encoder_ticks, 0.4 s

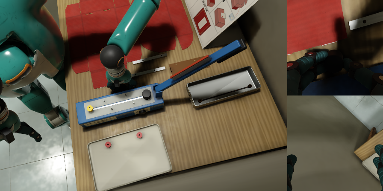R joints 121 41 -83 110 101 -107 -18, 391 -91 284, 20 -43 -88, -27 84 -48, 126, tips 0 -75 146, 12 74 147, -12 74 147. L joints 49 78 -59 134 -111 79 117, 303 269 24, 1 0 -100, 67 75 1, 21, tips 0 19 144, 12 -19 146, -12 -19 146. Torso joints 474. Base. Camera 643 172 829, -30 17 -94, 58 81 -5
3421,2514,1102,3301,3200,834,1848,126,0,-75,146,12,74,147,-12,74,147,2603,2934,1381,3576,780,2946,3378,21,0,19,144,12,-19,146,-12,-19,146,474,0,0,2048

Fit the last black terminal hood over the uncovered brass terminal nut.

3421,2515,1102,3302,3199,835,1848,126,0,-75,146,12,74,147,-12,74,147,2649,2974,1420,3613,864,2975,3307,6,0,-17,122,12,12,131,-12,12,131,474,0,0,2048
